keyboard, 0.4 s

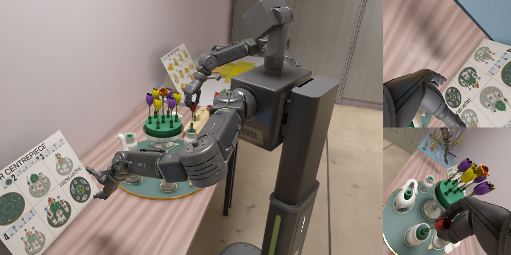R 25 643 1404, 2 100 4, -75 4 -66, 20, tips 13 21 105, 20 54 106, 6 53 106, -8 35 49, -18 34 45. L -303 698 891, -84 22 50, -18 -98 12, 81, tips 13 12 103, 17 -91 104, 4 -92 105, -11 -92 102, -23 -90 84. Base. Camera 864, 1 48 88, 100 -3 0

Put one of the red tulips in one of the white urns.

R> a1 f9 x15
